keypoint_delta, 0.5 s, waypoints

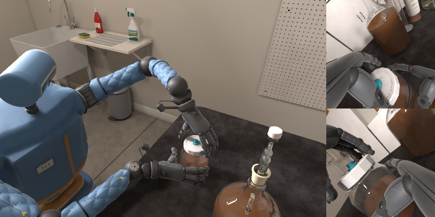R 94 646 583, 69 18 71, 72 0 -70, 96, tips 17 -35 108, 32 128 108, 6 129 110, -20 128 106. L 105 567 580, -1 100 0, -71 0 70, 96, tips 17 18 119, 29 -110 121, 6 -112 122, -19 -112 118. Camera 722, -1 57 82, 100 2 0

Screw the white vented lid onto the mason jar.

R512500509497495501499500503t500500500i500500500m500501500r500500500 L500500498t500493502i500505503m500506502r501504502
